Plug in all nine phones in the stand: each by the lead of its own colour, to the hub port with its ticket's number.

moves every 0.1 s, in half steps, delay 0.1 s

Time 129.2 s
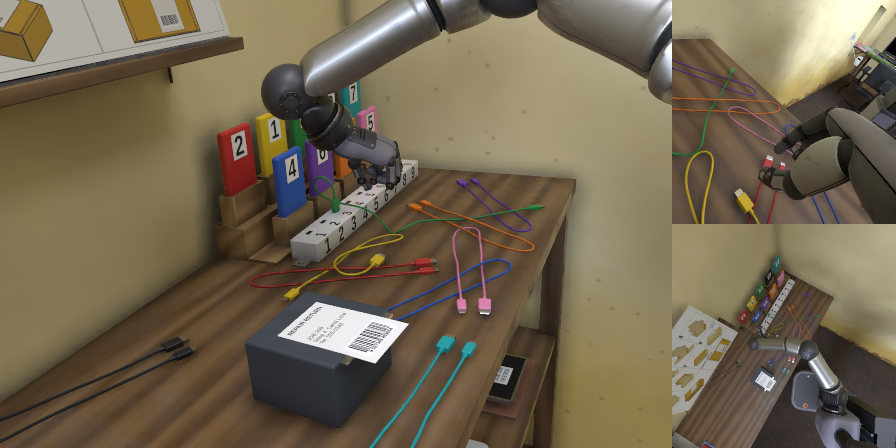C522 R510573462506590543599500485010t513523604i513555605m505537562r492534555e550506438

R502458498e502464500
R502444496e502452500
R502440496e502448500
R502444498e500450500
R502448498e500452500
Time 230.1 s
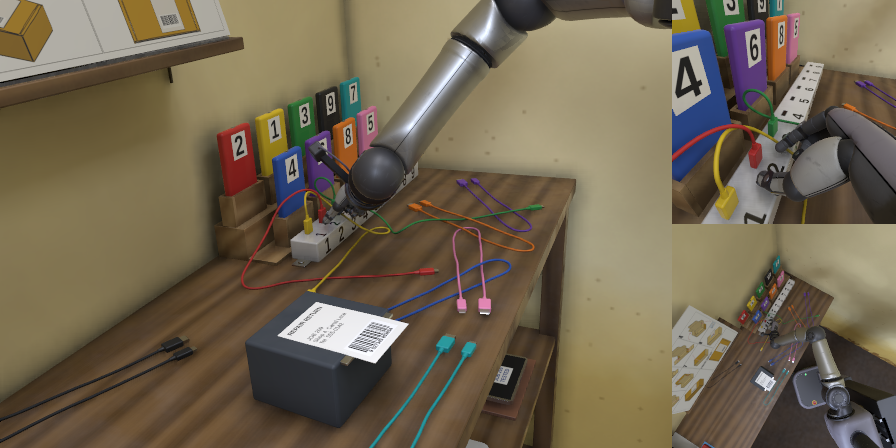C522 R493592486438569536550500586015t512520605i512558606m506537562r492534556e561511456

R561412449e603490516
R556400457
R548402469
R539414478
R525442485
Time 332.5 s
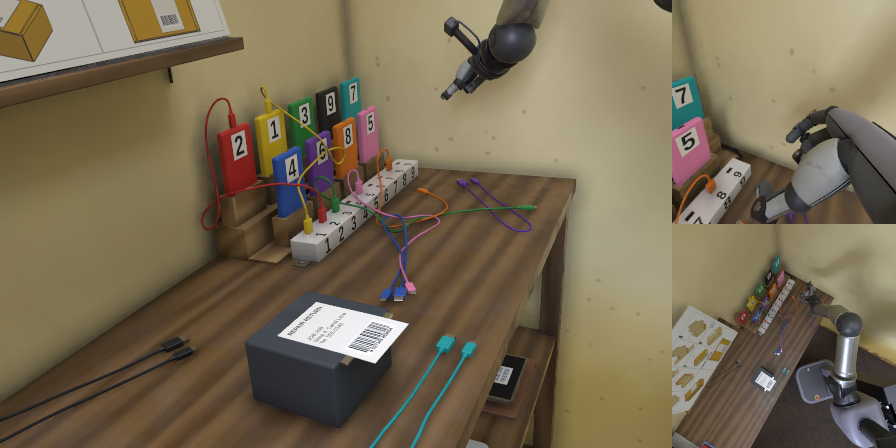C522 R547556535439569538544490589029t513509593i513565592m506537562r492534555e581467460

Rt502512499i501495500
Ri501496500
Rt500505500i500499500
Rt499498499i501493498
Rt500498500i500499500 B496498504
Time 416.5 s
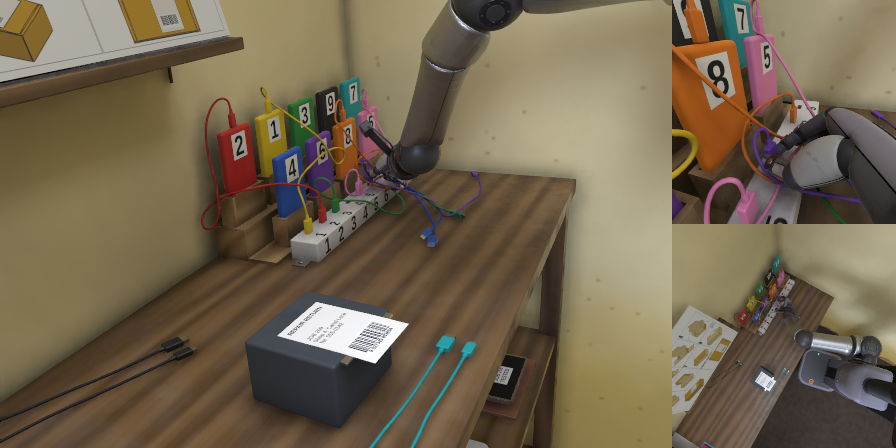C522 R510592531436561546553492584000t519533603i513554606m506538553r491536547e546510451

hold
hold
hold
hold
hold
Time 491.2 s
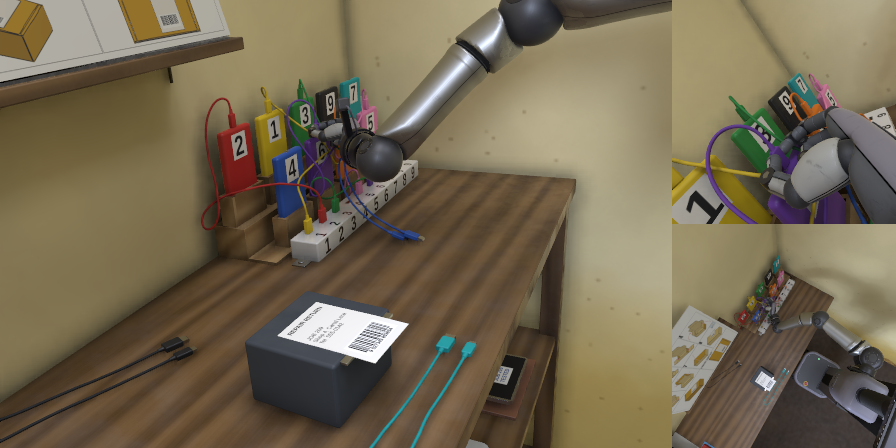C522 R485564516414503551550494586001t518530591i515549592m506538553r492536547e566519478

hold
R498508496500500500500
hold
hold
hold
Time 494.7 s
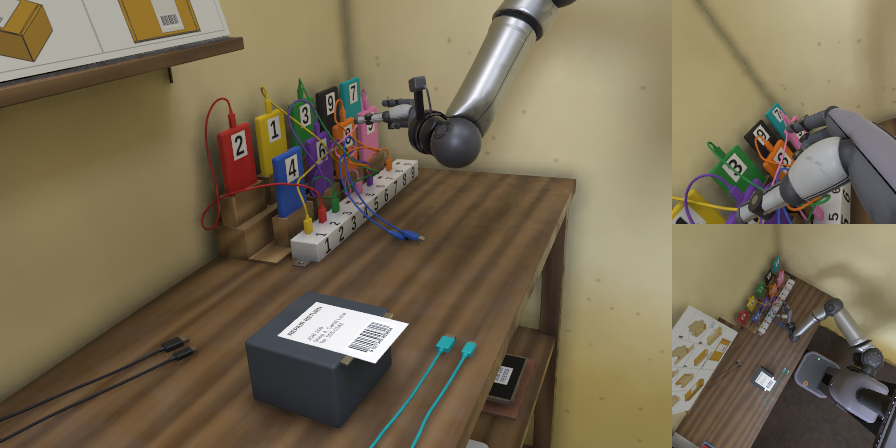C522 R511555503414502550550493586060t513490603i513589604m506536562r492534556e580508491

R482518497485500475500
R476524497480500467500t500511500i500487500
R474524497476498463500t500511500i500489500
R476522497474498461500t500514500i500490500
R480522495474498459500t500512500i500488500
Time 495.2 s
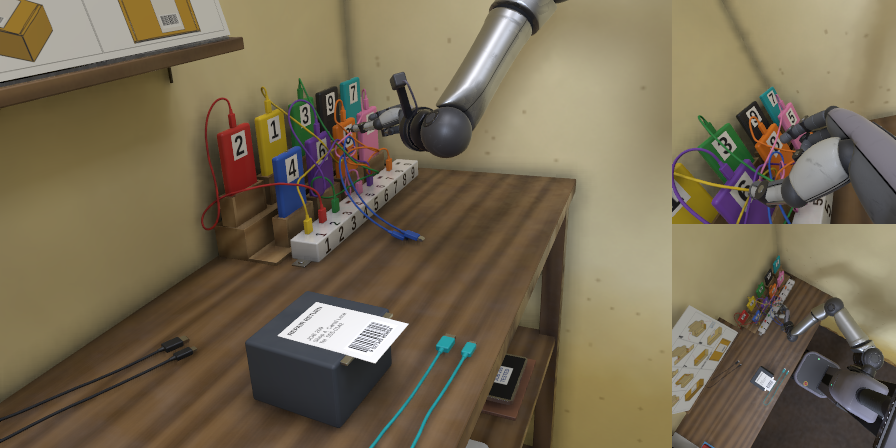C522 R507560503416523549549494587030t513510605i513570606m506536562r492534556e579506491

R484520493474498459500t500509500i500488500
R488520491476498461500t500498500i500496500
R491520489476498461500t500510497i501489497m500500499r500500498
R495518490476500461500t500502500i500496500m500500501r500500499
R497518488476500459500t501510498i501489498m499500500
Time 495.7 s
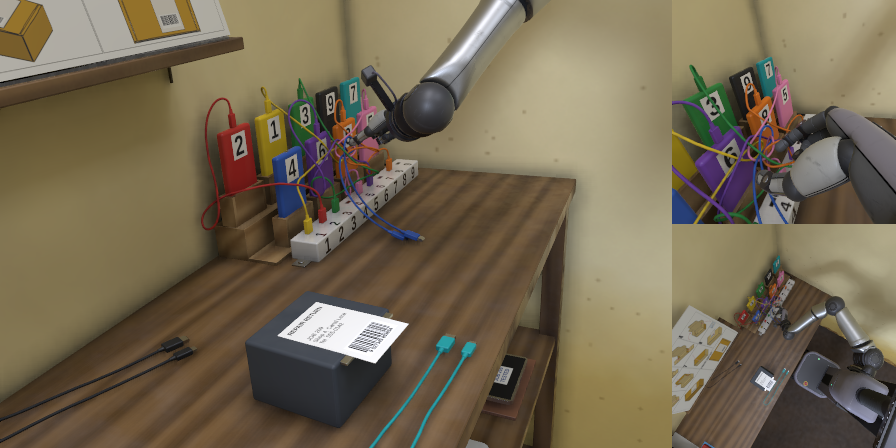C522 R505566502426554541546496589011t513523604i513556604m506536561r492534555e579503491

R501518486476500459500t502521493i503479492m500500498r500500498
R503518484476498459500t500504499i500496499m500501500r500500501
R507518484476500461500t499492502i499510503m500500501
R509518482476500461500t499489503
R511520481476500461500
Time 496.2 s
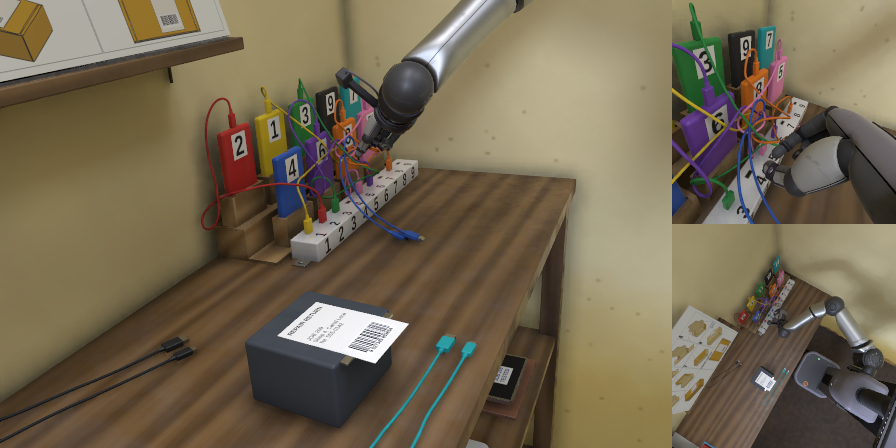C522 R506571499446579530545498589004t513527603i513551604m505537562r492534555e578500489

R513520481476500459500
R515522481478500459500e488510491
R517522479478500459500
R519522479478500459500
R521522477478500459500
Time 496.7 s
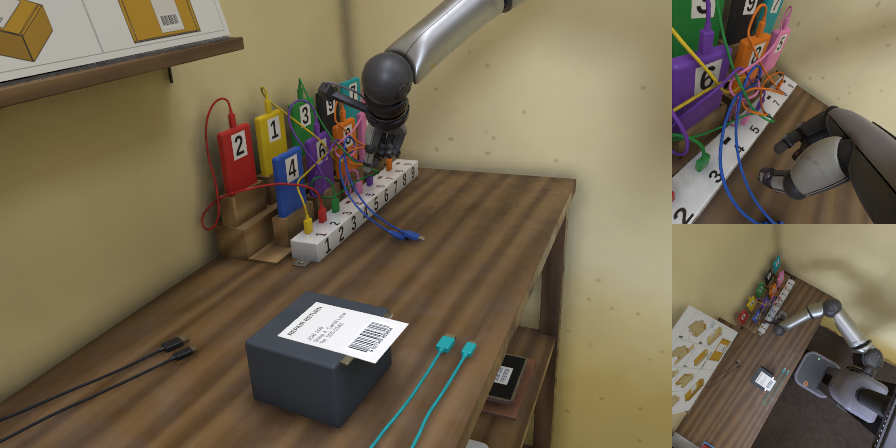C522 R509576495471594516545499589010t513523604i513556606m505536562r492534556e575501488

R523522477478500459500
R523524477478500459500
R523526477478500459500
R523528479478500459500
R525530477478500459500
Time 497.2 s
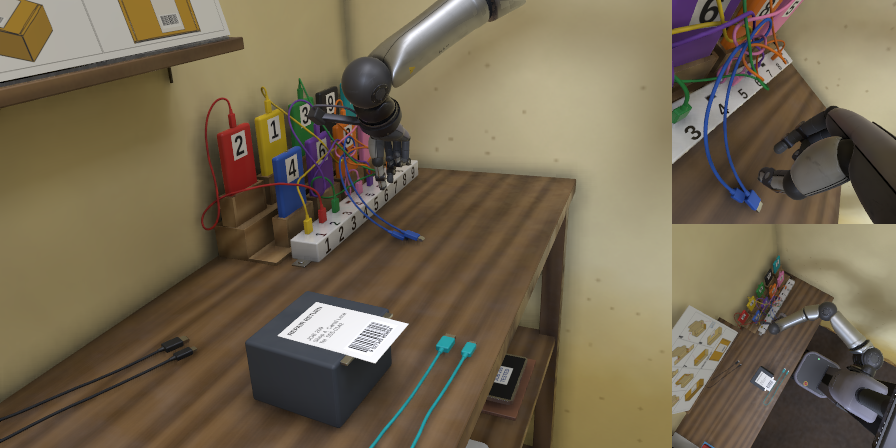C522 R515582490500600500545500589010t513523604i513556606m505536562r492534556e571504484

R525532479478500459500
R525536481478500459500
R521540483480500461500
R519546485482500465500
R513552489489500475500
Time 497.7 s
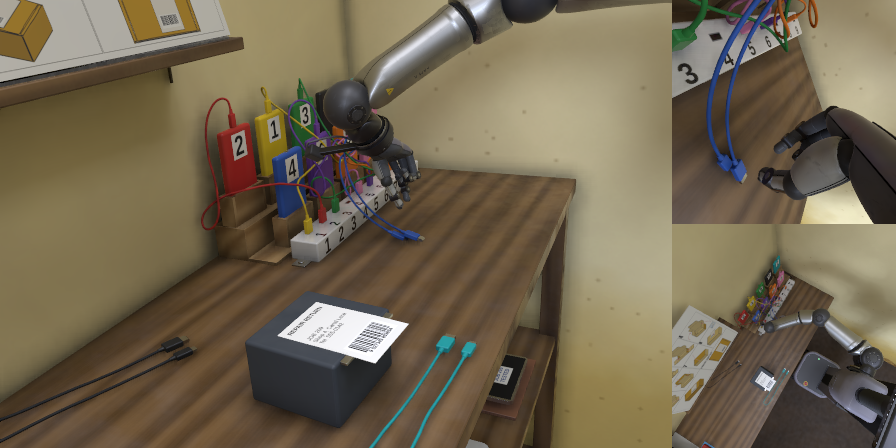C522 R520589487529595485545500589010t513523604i513556606m505536562r492534556e565511478

R508554492
R504540494
hold
hold
hold
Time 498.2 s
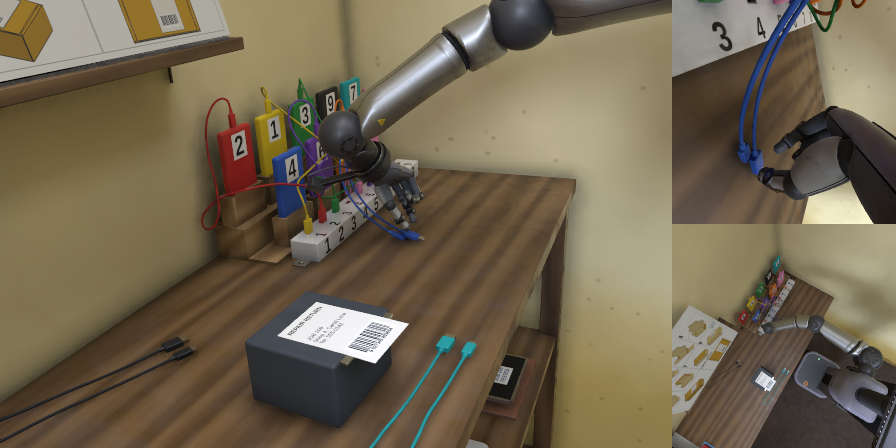C522 R522597485536591482545500589010t513523604i513556606m505536562r492534556e562520472

hold
R500510498500498500500
R498520498
R498526498
R500522498500498500500
R500516498
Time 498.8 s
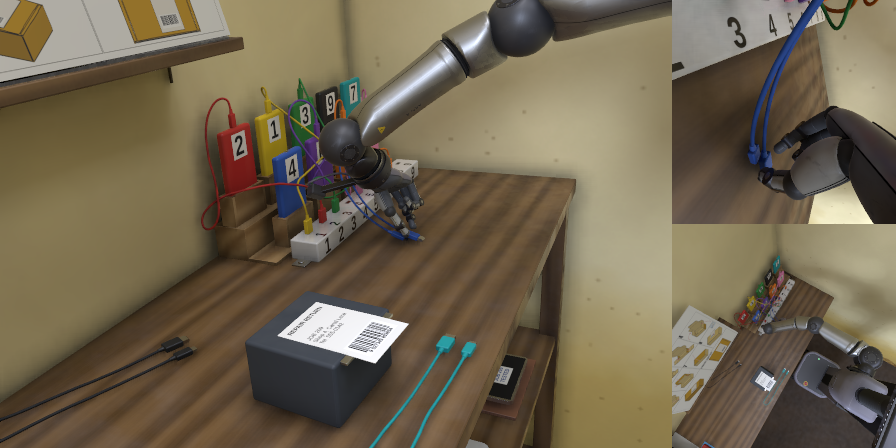C522 R522601485537591482544500590010t513523604i513556606m505536562r492534556e561522471

R502510498
hold
R500502498
hold
Rt500505500i500495500
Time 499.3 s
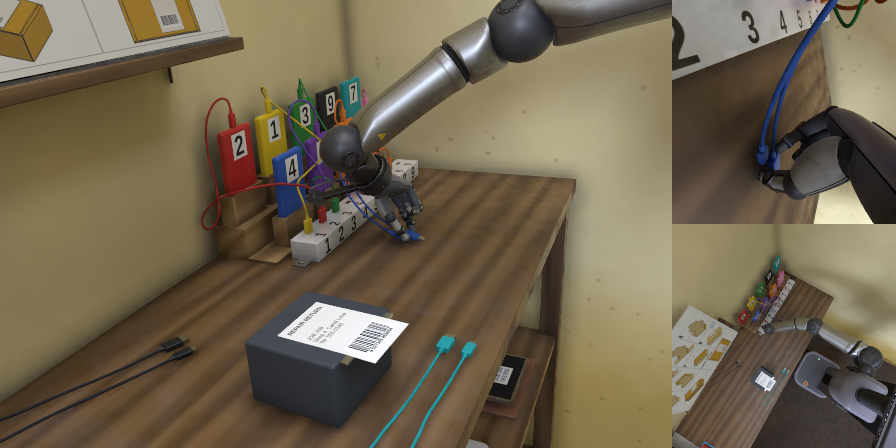C522 R522602485537591482544500590010t513523604i513556606m505536562r492534556e561523470

hold
Rt500505500i500494500
Rt500504500i501493499
Rt500502500i501495499
Rt501506498i502491497m500500499r500500499
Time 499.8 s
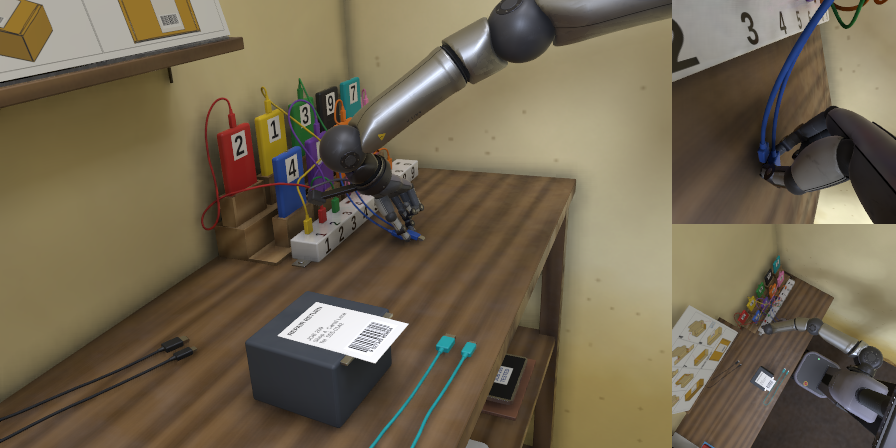C522 R522602485537591483544500590005t513527605i513552606m505536562r492534556e561523469

Rt501511496i502487495m500500497r500500497
Rt501513495i502486495
R500496498t501511496i501490496m500500497
R500490498t501510497i501492497m500500497r500500498
R502482498t501508498i501493498r500500498
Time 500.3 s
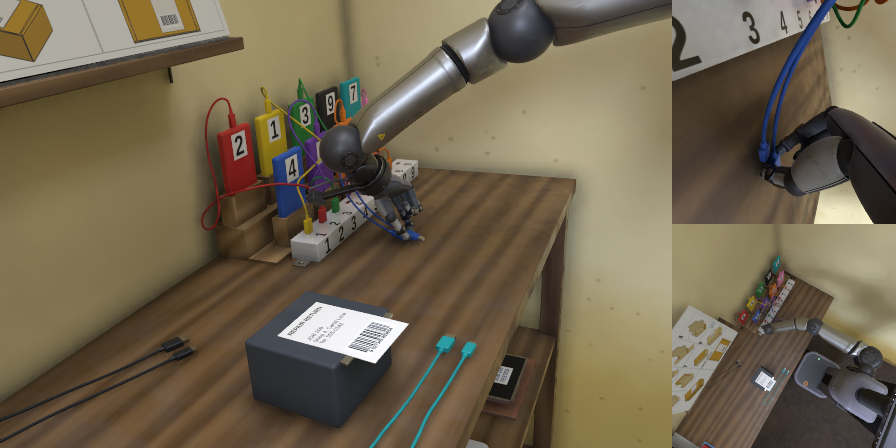C522 R522602485537591482543500590004t513527604i513551605m505537559r492534553e561523469

R502474498t501506499i501495499m500500497r500500498
R502468498r500500498
R500462498r500501498
R500466498
hold
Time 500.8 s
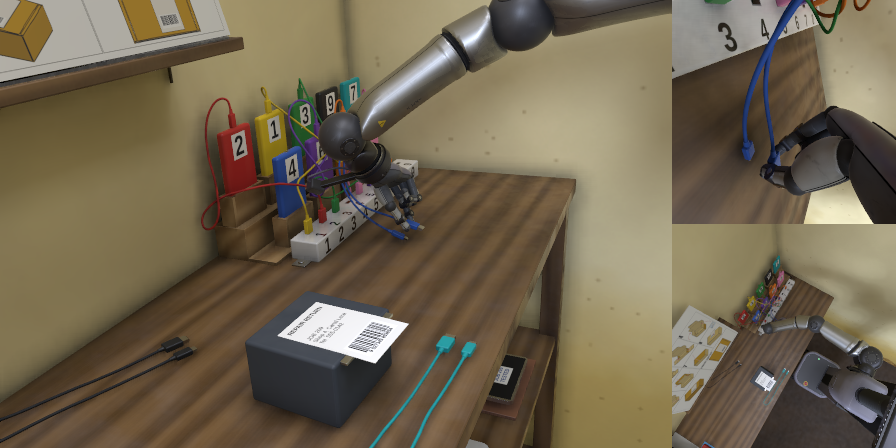C522 R522597485537591483543500590004t513527605i513552606m505537556r492534550e562520472

R502488498
hold
hold
hold
R502478504504500508500t501507498i501493498
R504460508509502519500t501508497i501492497m500501499r499501499
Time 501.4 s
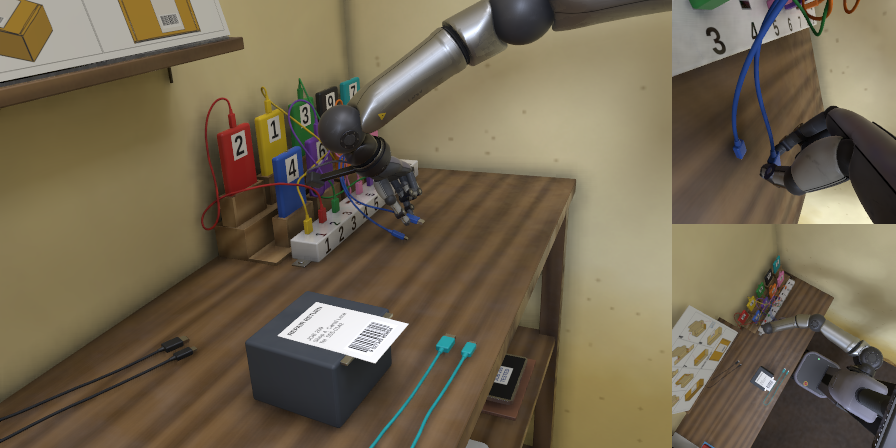C522 R522595485537591482543500590004t513527605i513552606m505537556r492535549e562518473

R505452516514502529500t501509497i501491497m500501498
R509458523518504537500t501510497i501490497r500501499
R509468527520504539500r500501499
R509476527522504541500t501509498i501491498m500500499
R505480526522504541500t502511497i502490497r500500499
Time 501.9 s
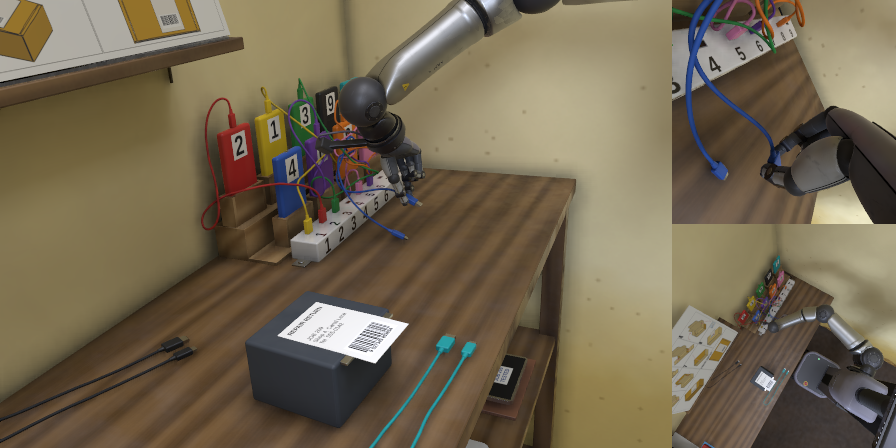C522 R522588490515599492545500589004t513527604i513551605m505538554r491536548e569509482

R503482524522504543500t501509497i501491497
R499484524522504543500e544486532
R497488524522504541500
R495490522524504541500
R491492522524502541500
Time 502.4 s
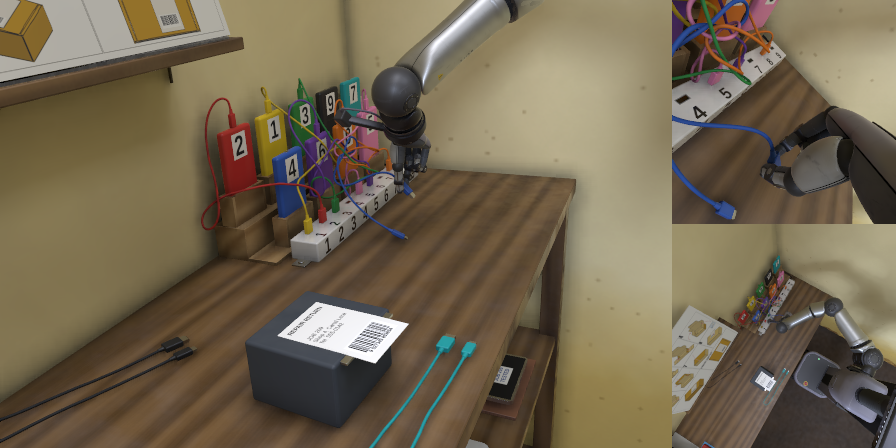C522 R521585496486599508548500588004t513527604i513551605m505538553r491536547e578504490

R487492519524502541500
R485494519524504543500
R483496519524504543500
R481500519526504541500
R479502519526504541500
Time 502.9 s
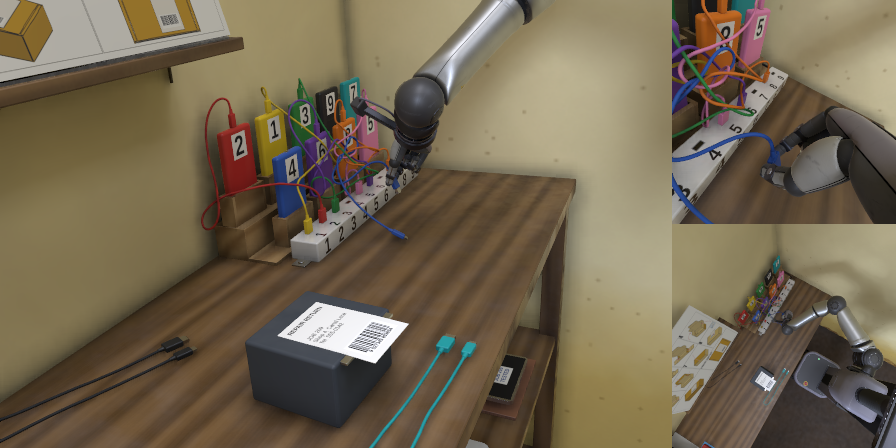C522 R517584501458587524550500587004t513527604i513551605m505538553r491536547e581504492

R477502519526504541500
R473506519526504541500
R467508518524504539500
R451514519518502529500
R435518523511500519500
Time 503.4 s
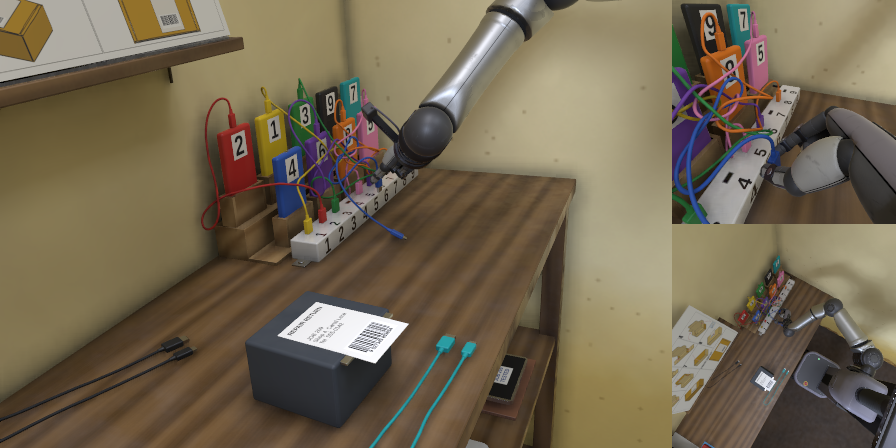C522 R511584506437567539552500585004t513527604i513551605m505538553r491536547e579509491

R429522520506500508500
R437520517t502511497i502490497
R457512510t501512497i502487496
Rt501514496i503485495
R494500500t500508498i501490497m500500499
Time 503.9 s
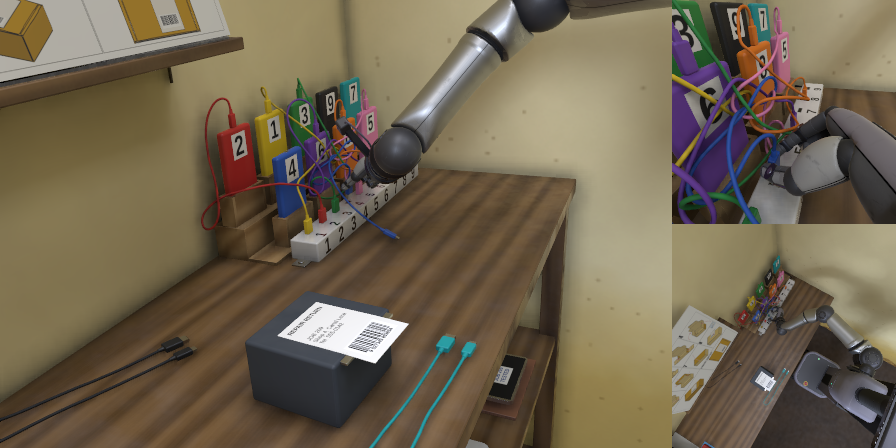C522 R499588510433562542553500585004t513527604i513551606m505538553r491536547e571515484

hold
hold
hold
hold
R500500500498500494500
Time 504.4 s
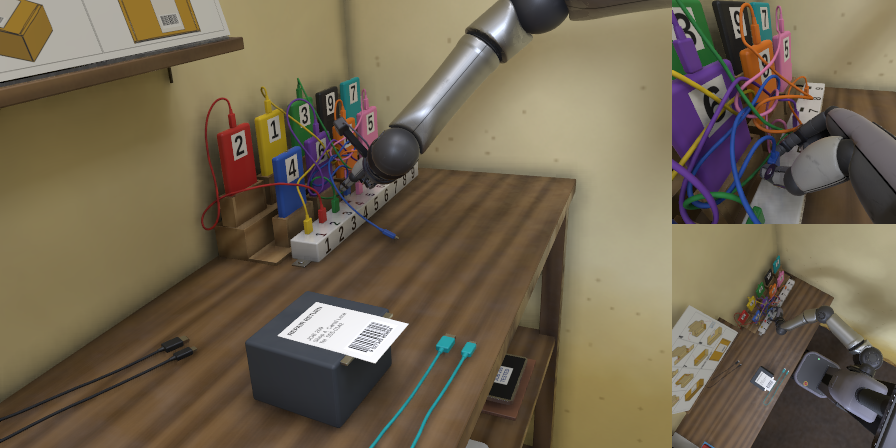C522 R498588510433562542553500585005t513527605i513551606m505538552r491536547e571516484

R500500502495498488500
R498502502495498488500
R500504500496500492500
R500506498
R500506498
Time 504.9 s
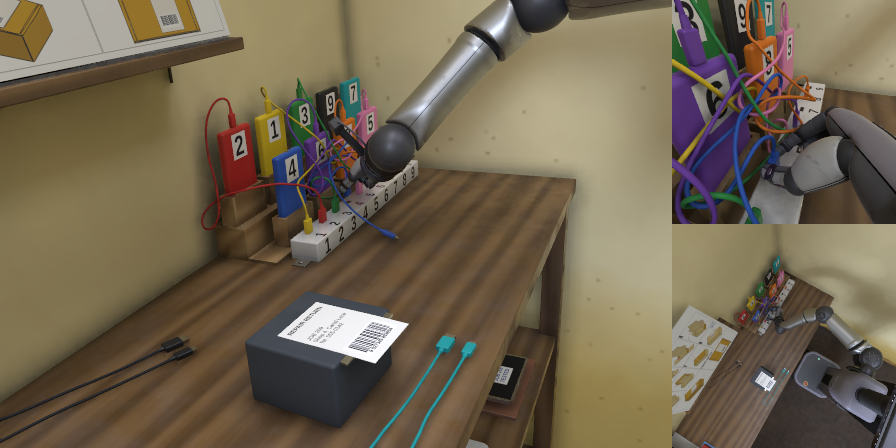C522 R498589511437566540552499585005t513527605i513551606m505538552r491536547e571515483

R500504498
R500504498
R502506498
R502508498
Rt501510497i502490497
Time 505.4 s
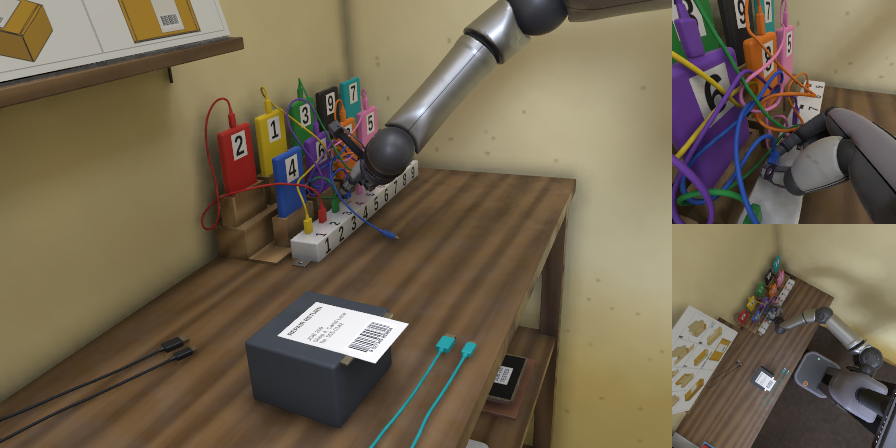C522 R498590511437566540552499585005t513527605i513550606m505538552r491536547e570516483

R500504498t500512496i502488496
Rt500514496i502486495
Rt500516495i502484494
Rt501517494i503482493
Rt501519493i504481492
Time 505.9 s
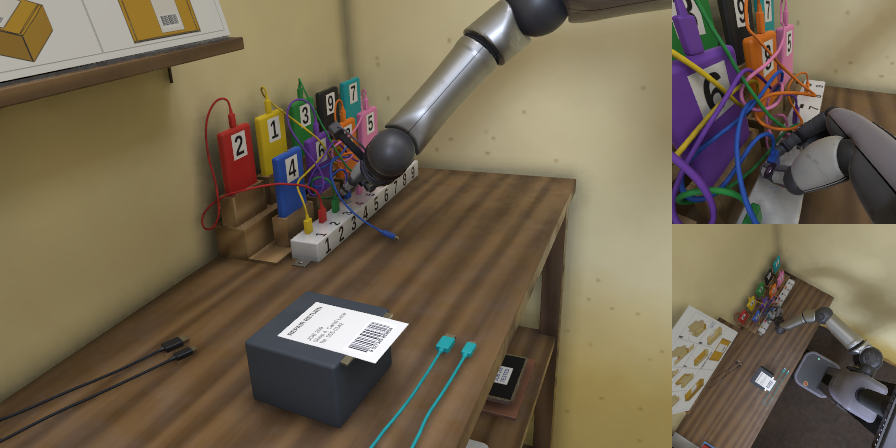C522 R498591511437566540552499585004t514527604i513550606m505538552r491536547e570517483

Rt502527488i505473487m500500501
R500504498500498500500t503532484i505469482
R502504500502498500500i501469482
R502508500502498498500i504468481
R502512498504498498500t504532483
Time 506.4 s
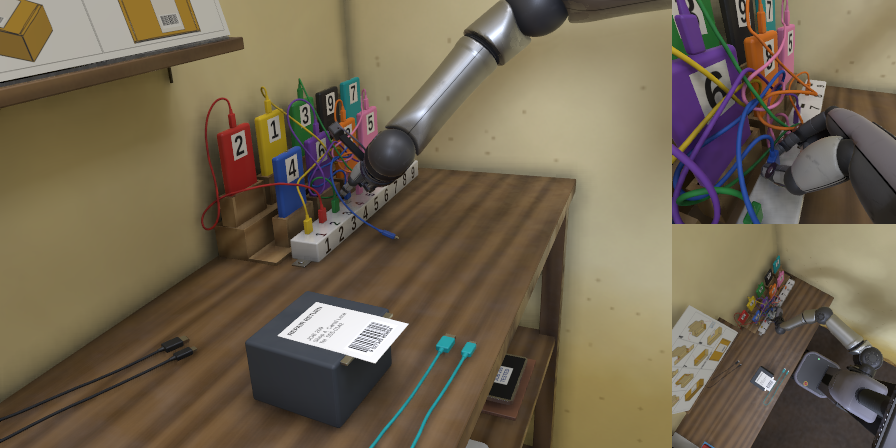C522 R498591511436566540552498586003t513528604i514550605m505538553r491536547e570517483

R500514498
R500514498502500498500
hold
hold
R502510498500500498500
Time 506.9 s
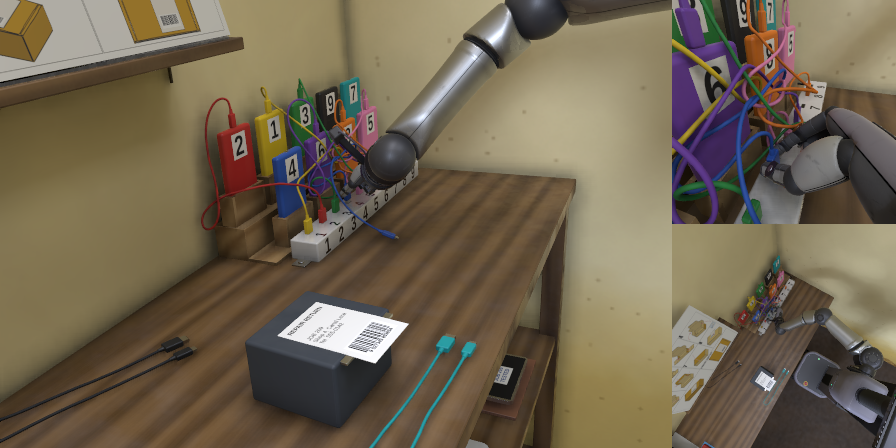C522 R498592511436566541551496586003t514528604i514550605m505538553r491536547e570518482

hold
hold
R500510498500500498500
R500512496502500498500
R502516496
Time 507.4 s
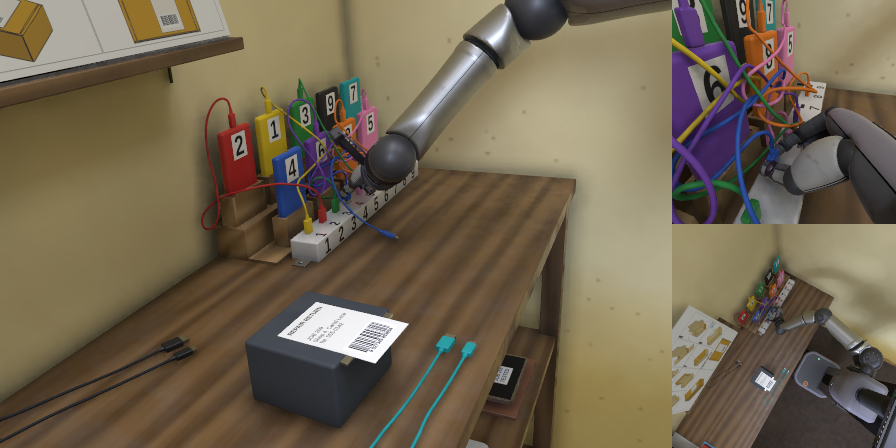C522 R498592511437565541552496586003t514528604i514550605m505538553r491536547e569518482

R502518496504500500500
R502518494510500499500
R500518494514500499500
R500518494512500501500
R500518496504500504500
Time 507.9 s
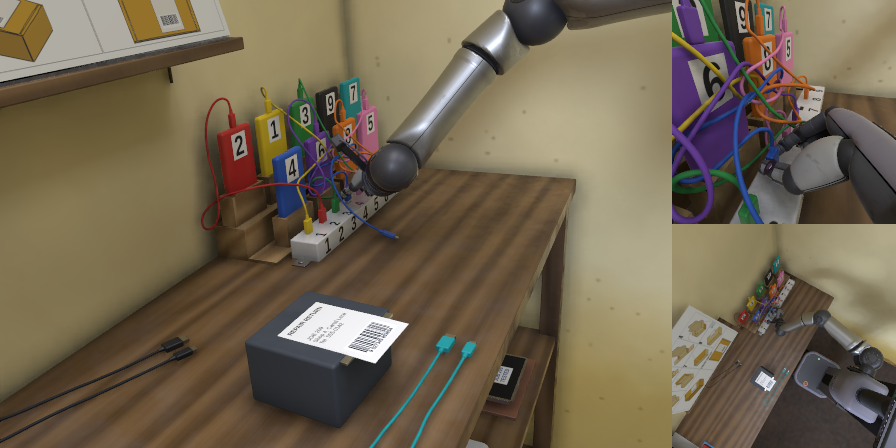C522 R499592510436562546552490585002t516529604i514550606m505538553r491536547e568520480

R502516500490500503500
R502514504478500501500
R498510504478500493500
R496504502487500489500
R498506498500500492500
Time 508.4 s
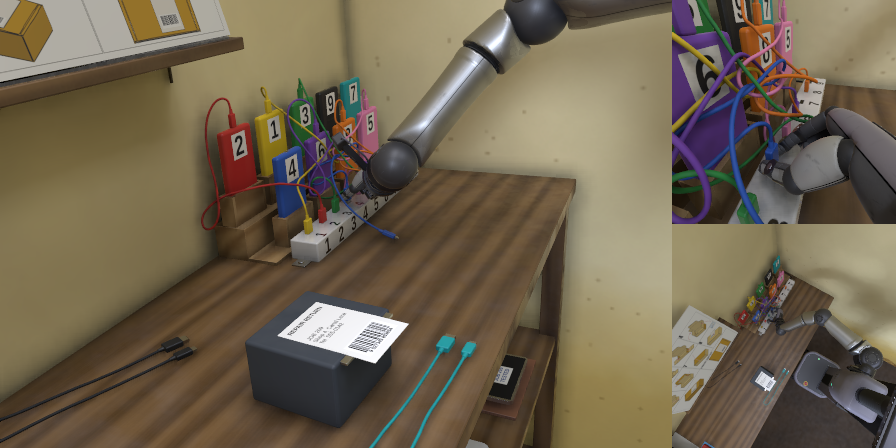C522 R499594511436565541552497585002t516529604i514550606m505538553r491536547e569519481

R498506496510500497500
hold
hold
hold
hold
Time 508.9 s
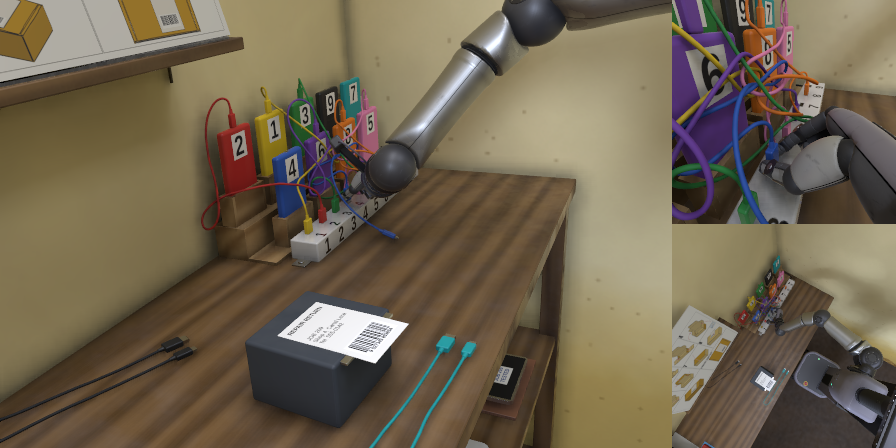C522 R499594510437564544552492585002t516529604i514550606m505538553r491536547e568520480

R500508498504500498500
R500510496506500498500
R500514496508500498500
R498516496508500496500
R498516496512500497500
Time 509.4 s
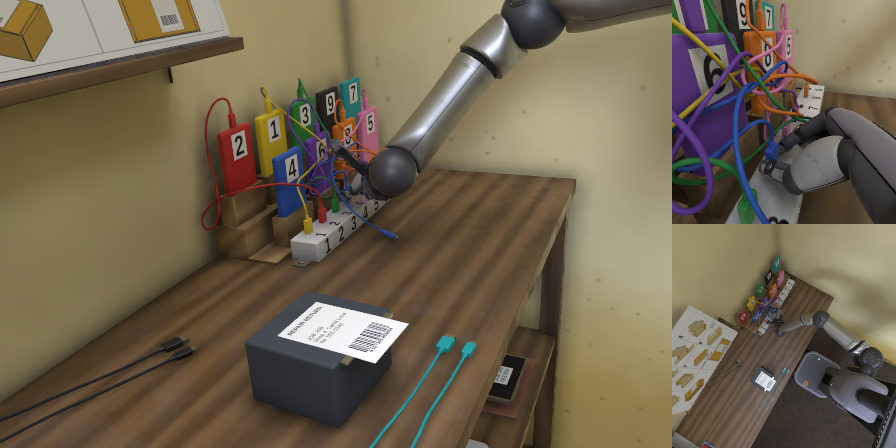C522 R499594510437563546552489585002t517529604i514550606m505538553r491536547e568521479

R498518494514500497500
R500518494512500501500
R500518496506500504500
R500514500490500503500
R500512502478500499500
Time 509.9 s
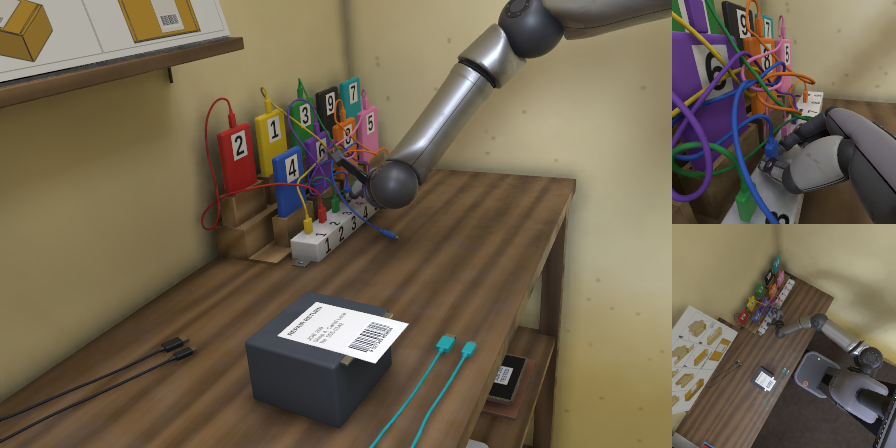C522 R499594510437558551552483583001t518530603i514551606m505538553r491536547e566523476

R498510502478500493500t498530485m500500499
R496508500487500489500
R496510498501500490500
R498510496508500496500
R498512496510500499500
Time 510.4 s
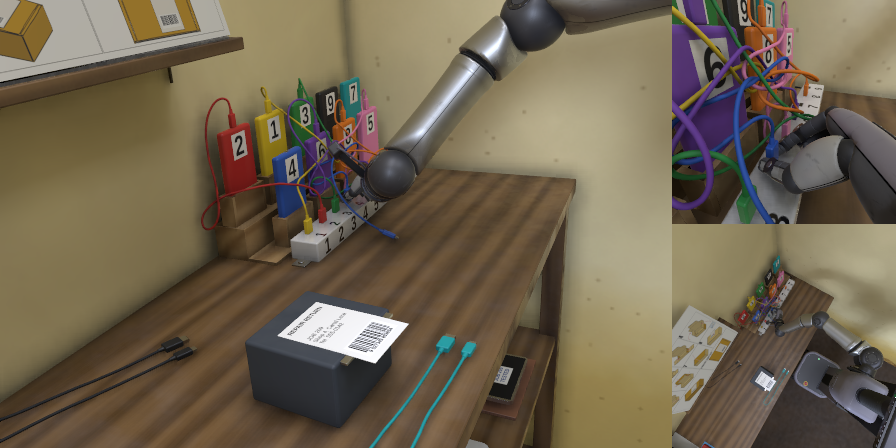C522 R499595510439564546552488585002t518530604i514551606m505538552r491536547e567521478

hold
R498510498
hold
hold
R500504498t496525489i505470485e508506504
R500498496t496517494i503478491e504500504
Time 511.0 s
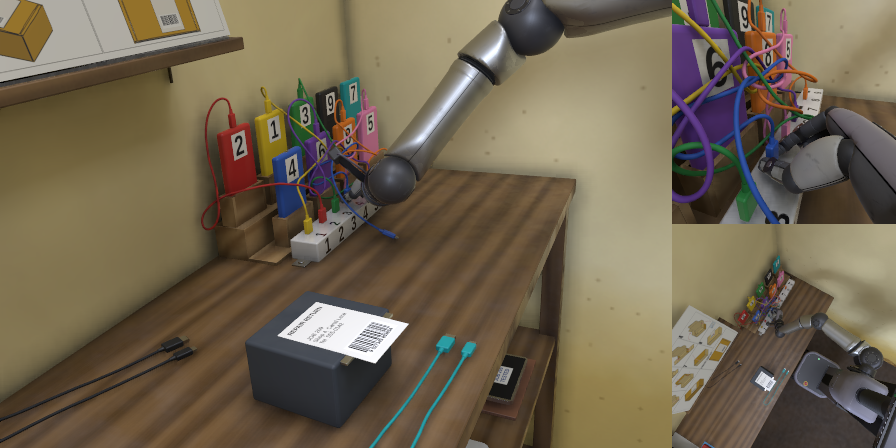C522 R499595510439562549552485584002t518530604i514551606m505538552r491536547e566523477

R500496498t499506498i501492498e506500506
Rt501500500i500501500e502498502
R500498498t501499499i499502499
Rt501498499i500503499
Rt500497500i499503500
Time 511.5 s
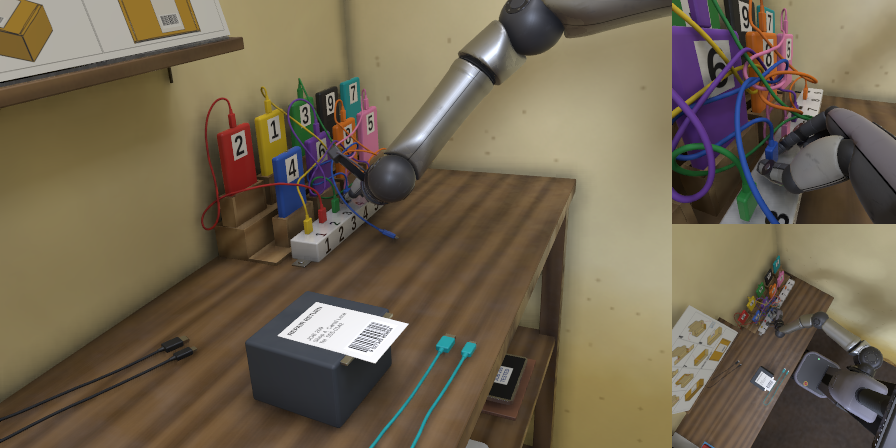C522 R499595510439563549552485584005t518528604i514554606m505538552r491536547e567522478

Rt497495501i499503500m500499504r500499504
Rt496497501i499501500m500499505r500498505
Rt496498500m500500505r500498506
Rt496499500m500500503r500499504
Rt496498500r500500503
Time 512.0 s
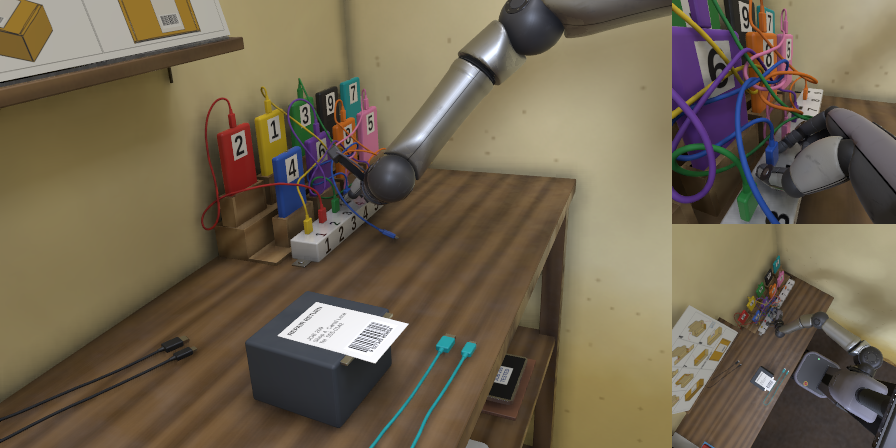C522 R499594510439563549552485584010t516524604i513557606m505537557r491534552e567522478

Rt495498500m500500502r500500502
Rt495498500
Rt494498500m500500502
Rm500500502
Rt494498501
Rt493498501m500500502
R502500500496496500500
R502498502486492499500t493497500
R502496502478488499500
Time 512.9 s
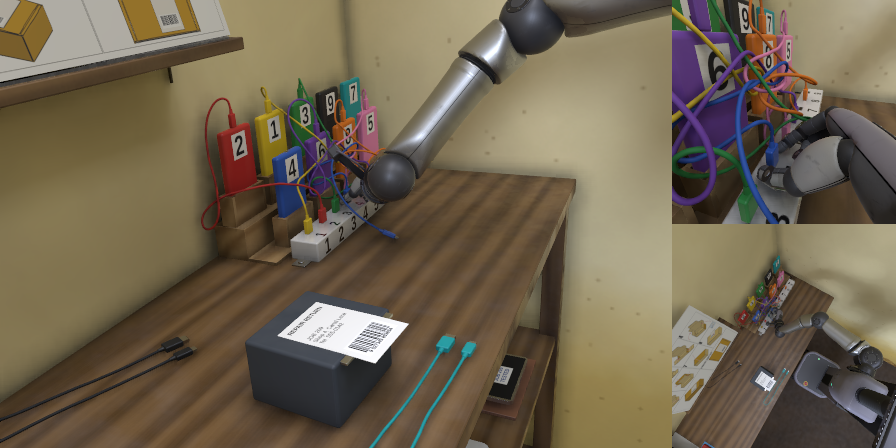C522 R499594510439563548552486584010t514524605i513557606m506536562r491534555e567522478

R504494502472488498500t493497499
R504492500474488499500
R502490500
R502488498t498499500
R500490498t502501500
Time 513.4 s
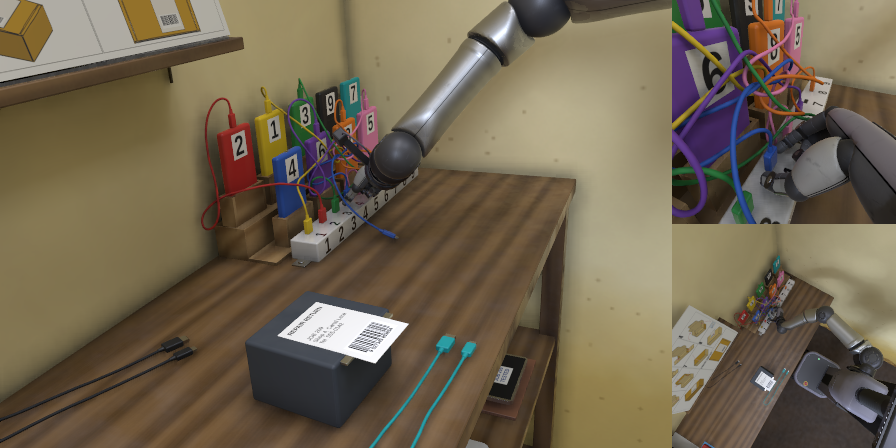C522 R499593510436569533545499589012t508521604i513557606m506536562r491534555e572517484

Rt505502500
hold
R500496498
Rt501504500i500493499
hold
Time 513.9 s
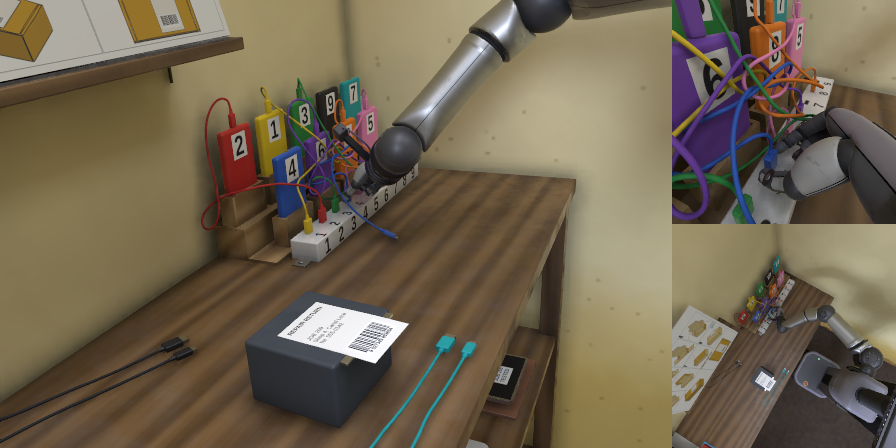C522 R499592510436570532545500589011t512523604i513556606m506536562r491534555e573516485

Rt501504500i501494500
Rt500504500i500501500
Rt501504499i501495499
Rt501509498i502490497m500500498r500500498
Rt501513496i502485495m500500497
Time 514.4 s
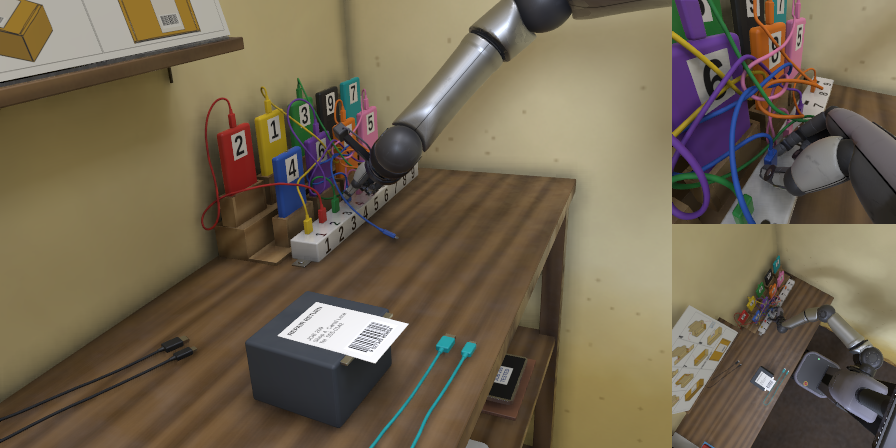C522 R499592510436570532545500589005t512526604i513552606m506536562r491534555e573516485

Rr500500497
Rm500500497
Rr500500498
Rm500500497r500500498
hold
Rm500500497r500500498
hold
Rm500500498r500501498
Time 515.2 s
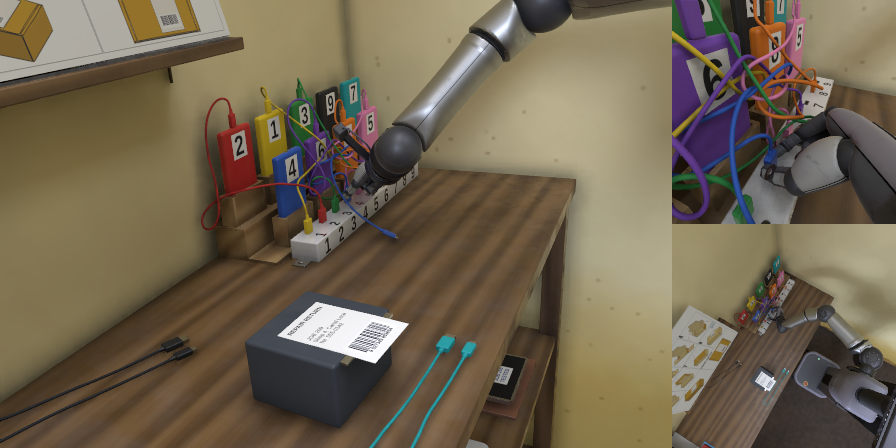C522 R499592510436570532545500589004t512527604i513550605m506537555r491534550e573516485

hold
Rt502516495i503484494m500501499
R500500498t503526489i505475488r500501499
R500504498498500502500t504532485i506469483
R502506500496500504500t504532484i506469482r500501499
R502508500494500504500m500500499
R502508500i506469482
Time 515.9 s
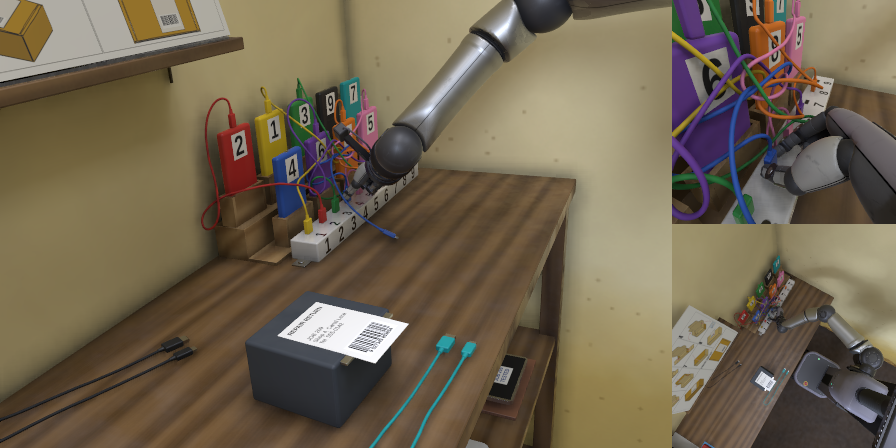C522 R499592510435569532545501589003t512527604i514549605m506538553r491536547e573516485

R500510500t504532484
hold
hold
hold
R500508498500502498500
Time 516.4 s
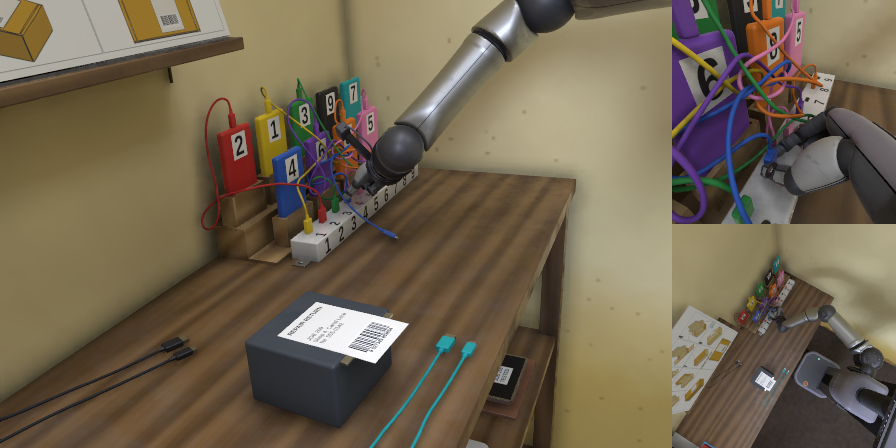C522 R499593510435569531545503589003t513528604i514550605m506538553r491536547e573516485

R500510498
R500512498504504500500
R500514496506504500500
R500512498500502500500
R500512500492502498500
